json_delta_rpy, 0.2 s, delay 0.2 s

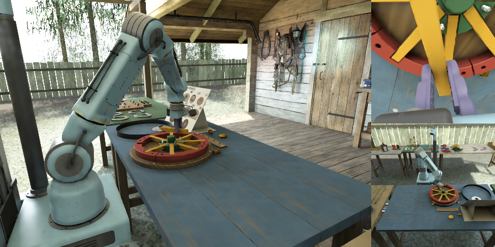R 479 210 135, 0 -1 -100, 82 57 -1, 17. Base. Camera 96 -670 413, 42 87 -25, 90 -44 -3

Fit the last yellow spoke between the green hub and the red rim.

{"arm": {"position": {"x": -25.6, "y": 35.2, "z": 0.9}, "rotation": {"roll": -0.2, "pitch": -0.1, "yaw": 11.5}, "grip": 0.00}}
